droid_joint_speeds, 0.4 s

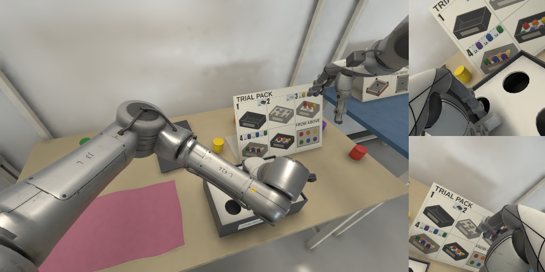R joints 51 82 -21 115 -104 86 -138, 547 -329 379, 0 0 -100, 100 0 0, 104, tips 9 -10 133, 25 112 135, 7 113 135, -11 113 131. L joints 82 4 -95 106 46 -102 135, 484 -178 110, 3 1 -100, -97 -23 -3, 5, tips 17 -38 134, 26 -60 135, 7 -59 135, -11 -47 60. Torso joints 803. Base. Head -1 44. Camera 138 -5 666, 72 -2 -69, -2 -100 0

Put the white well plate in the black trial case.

[0.00, 0.00, 0.00, 0.00, 0.00, 0.00, 0.00, 0.00, 0.000, 0.000, 0.000, 0.000, 0.000, 0.000, 0.000, 0.000, 0.000, 0.000, 0.000, 0.000, -0.12, -0.06, -0.14, -0.13, -0.13, 0.10, 0.01, 1.00, 0.000, 0.000, 0.000, 0.000, 0.000, 0.000, 0.000, 0.000, 0.000, 0.000, 0.000, 0.000, 0.000, 0.000, 0.000, 0.000, 0.00, 0.00]
